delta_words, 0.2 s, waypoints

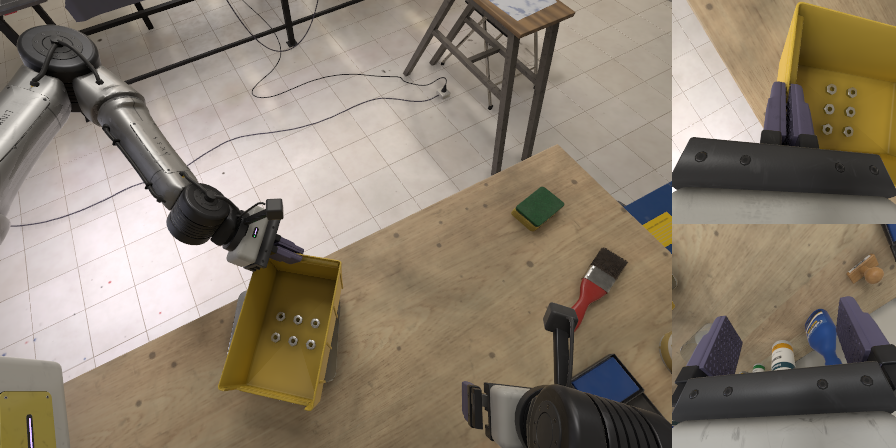R 191 472 -15, 8 99 13, 99 -7 -11, 94. L -107 563 220, 75 65 -15, -19 0 -98, 3. Camera 724, -4 89 44, 100 5 0

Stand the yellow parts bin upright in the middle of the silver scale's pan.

R right 0 tipaway 0 L left 1 down 19 tipnear 1 close 3
